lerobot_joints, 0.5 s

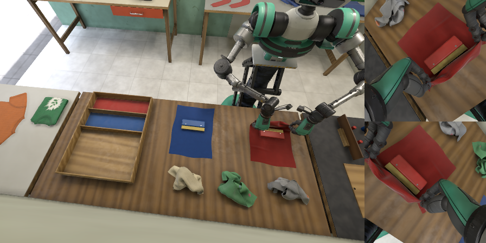R joints 52 34 -61 95 56 -86 43, 445 -91 67, -50 1 -87, 86 16 -49, 0, tips 15 41 125, 24 51 126, 5 50 125, -13 47 121, -27 49 110. L joints 69 40 -83 95 69 -74 48, 452 100 69, -49 -2 -87, -86 16 49, 0, tips 16 -32 123, 21 -45 124, 6 -43 123, -13 -47 122, -28 -49 109. Torso joints 312. Base. Camera 976 -518 962, -47 -5 -88, -12 99 1
{"right_j1.pos": 51.9, "right_j2.pos": 34.2, "right_j3.pos": -61.2, "right_j4.pos": 95.2, "right_j5.pos": 55.6, "right_j6.pos": -85.9, "right_j7.pos": 43.4, "right_grip.pos": 0, "right_thumb_x.pos": 15.3, "right_thumb_y.pos": 40.6, "right_thumb_z.pos": 124.6, "right_index_x.pos": 23.7, "right_index_y.pos": 51.3, "right_index_z.pos": 126.0, "right_middle_x.pos": 5.0, "right_middle_y.pos": 50.0, "right_middle_z.pos": 125.0, "right_ring_x.pos": -12.8, "right_ring_y.pos": 46.8, "right_ring_z.pos": 121.2, "right_little_x.pos": -27.1, "right_little_y.pos": 49.3, "right_little_z.pos": 109.5, "left_j1.pos": 69.2, "left_j2.pos": 39.6, "left_j3.pos": -82.8, "left_j4.pos": 94.6, "left_j5.pos": 68.6, "left_j6.pos": -73.8, "left_j7.pos": 48.4, "left_grip.pos": 0, "left_thumb_x.pos": 15.9, "left_thumb_y.pos": -32.1, "left_thumb_z.pos": 122.6, "left_index_x.pos": 20.8, "left_index_y.pos": -44.5, "left_index_z.pos": 123.6, "left_middle_x.pos": 6.5, "left_middle_y.pos": -43.0, "left_middle_z.pos": 122.9, "left_ring_x.pos": -12.7, "left_ring_y.pos": -46.8, "left_ring_z.pos": 121.9, "left_little_x.pos": -27.7, "left_little_y.pos": -48.7, "left_little_z.pos": 109.1, "t1.pos": 312.0, "forward.pos": 0.0, "left.pos": 0.0, "turn_left.pos": 0.0}

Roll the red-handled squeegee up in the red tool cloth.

{"right_j1.pos": 56.2, "right_j2.pos": 27.0, "right_j3.pos": -61.3, "right_j4.pos": 80.1, "right_j5.pos": 60.9, "right_j6.pos": -90.3, "right_j7.pos": 36.2, "right_grip.pos": 0, "right_thumb_x.pos": 18.4, "right_thumb_y.pos": 70.4, "right_thumb_z.pos": 110.3, "right_index_x.pos": 18.7, "right_index_y.pos": 32.8, "right_index_z.pos": 117.8, "right_middle_x.pos": 5.0, "right_middle_y.pos": 43.0, "right_middle_z.pos": 121.4, "right_ring_x.pos": -12.7, "right_ring_y.pos": 47.6, "right_ring_z.pos": 121.1, "right_little_x.pos": -27.0, "right_little_y.pos": 49.3, "right_little_z.pos": 109.5, "left_j1.pos": 70.5, "left_j2.pos": 32.1, "left_j3.pos": -81.9, "left_j4.pos": 79.6, "left_j5.pos": 76.0, "left_j6.pos": -78.9, "left_j7.pos": 39.3, "left_grip.pos": 0, "left_thumb_x.pos": 17.9, "left_thumb_y.pos": -56.2, "left_thumb_z.pos": 112.6, "left_index_x.pos": 18.7, "left_index_y.pos": -30.0, "left_index_z.pos": 116.0, "left_middle_x.pos": 5.2, "left_middle_y.pos": -38.6, "left_middle_z.pos": 120.3, "left_ring_x.pos": -12.8, "left_ring_y.pos": -47.4, "left_ring_z.pos": 121.6, "left_little_x.pos": -27.0, "left_little_y.pos": -48.6, "left_little_z.pos": 108.7, "t1.pos": 312.0, "forward.pos": 0.0, "left.pos": 0.1, "turn_left.pos": 0.0}
